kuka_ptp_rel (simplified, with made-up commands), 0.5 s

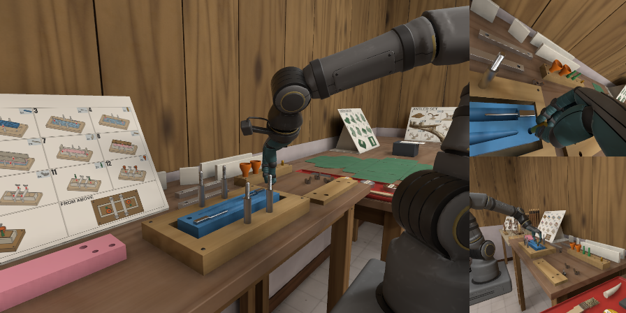R joints -46 -26 -27 133 -52 63 87, 370 -15 76, 0 0 -100, 71 -71 0, 0, tips 12 34 104, 21 47 105, 5 45 105. Torso joints 416. Base. Camera 31 473 238, 67 -72 -18, -74 -68 -1

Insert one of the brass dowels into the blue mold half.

PTP_REL {A1 0.69, A2 1.21, A3 1.91, A4 1.93, A5 -2.95, A6 -0.35, A7 3.41}
